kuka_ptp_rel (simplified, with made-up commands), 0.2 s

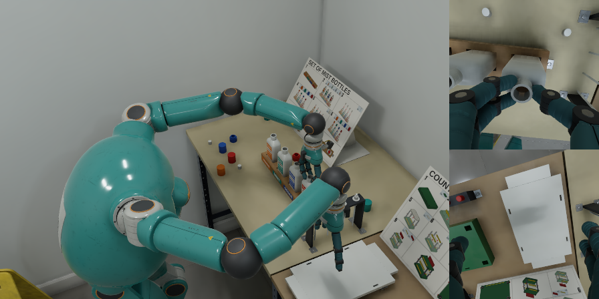R joints 107 75 -70 82 100 -100 -57, 551 -329 1030, 0 -1 -100, 0 100 -1, 126, tips 0 -75 146, 12 74 147, -12 74 147. L joints 114 28 -81 50 -82 90 -28, 615 34 939, 0 2 -100, 27 -96 -2, 14, tips 0 15 145, 12 -16 146, -12 -15 146. Torso joints 433. Base. Camera 204 -1132 2078, 8 77 -63, 98 -17 -8

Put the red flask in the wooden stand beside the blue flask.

L: PTP_REL {A1 -0.77, A2 -0.24, A3 -0.24, A4 0.22, A5 -0.38, A6 -0.83, A7 0.24}
L: GRIP(0.0)
